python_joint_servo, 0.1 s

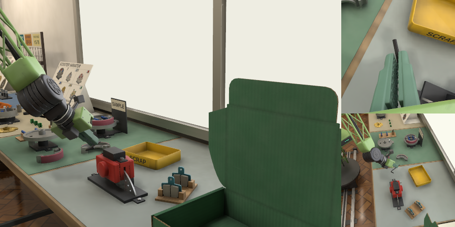R joints 4 37 109 79 38 20, 894 86 72, 38 57 -72, 92 -14 37, 5. Torso joints 538. Base. Camera 1285 -922 395, -15 97 -21, 99 15 -2
arm.servo_j([0.070, 0.641, 1.911, 1.372, 0.659, 0.345])
arm.gripper.move(0.005)
torso.move(0.538)
base.move(0.000, 0.000, 0.000)

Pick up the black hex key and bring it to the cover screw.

arm.servo_j([0.109, 0.647, 1.852, 1.313, 0.749, 0.014])
arm.gripper.move(0.000)
